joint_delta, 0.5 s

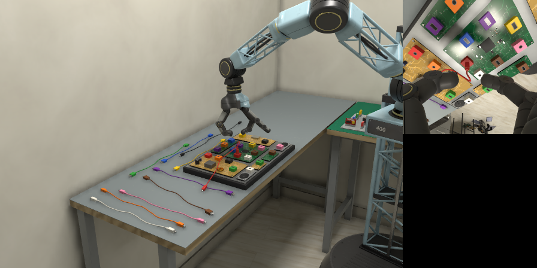R joints 17 51 -54 101 51 63 119, 464 -517 124, 3 12 -99, -85 52 4, 33, tips 0 -29 158, 30 125 157, 0 27 160, -30 123 158. Torso joints 497. Base. Camera 1614 588 739, -61 -71 -36, -75 66 -3

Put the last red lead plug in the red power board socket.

R494496499500493495490499t500500500i500499500m500498500r500502498 B500500500
